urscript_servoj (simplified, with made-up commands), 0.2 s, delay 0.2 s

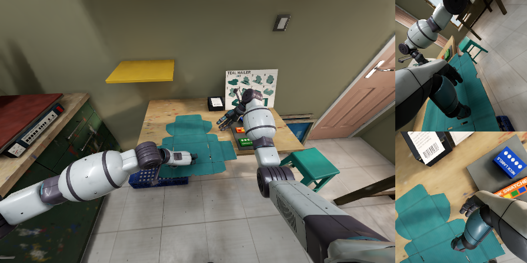R joints 55 13 -1 71 40 -108 66, 782 -202 884, -29 83 -47, 39 -35 -85, 80, tips 21 8 153, 30 108 154, 6 108 154. L joints 57 50 -69 125 43 -48 -15, 532 46 854, 36 2 -93, -16 99 -4, 75, tips 21 -10 153, 30 -105 155, 6 -106 154. Torso joints 516. Base. Head -4 47. Camera 169 -6 1489, 68 -5 -73, -7 -100 0
right: servoj([0.9617, 0.2351, -0.0235, 1.2325, 0.7053, -1.8811, 1.1591])
right: rq_move(84)
right: set_thumb([0.021, 0.008, 0.153])
right: set_index([0.030, 0.108, 0.154])
right: set_middle([0.006, 0.108, 0.154])
left: servoj([0.9985, 0.8788, -1.2033, 2.1790, 0.7521, -0.8398, -0.2641])
left: rq_move(94)
left: set_thumb([0.021, -0.010, 0.153])
left: set_index([0.030, -0.105, 0.155])
left: set_middle([0.006, -0.106, 0.154])
set_torso([0.516])
set_base([0.000, 0.000, 0.0000])
set_head([-0.0739, 0.8185])

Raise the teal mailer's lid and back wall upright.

right: servoj([0.9879, 0.2283, 0.0060, 1.1397, 0.8026, -1.8563, 1.4034])
left: servoj([0.9672, 0.8302, -1.2457, 2.1502, 0.7022, -0.8065, -0.3113])
set_base([0.000, 0.000, -0.0003])
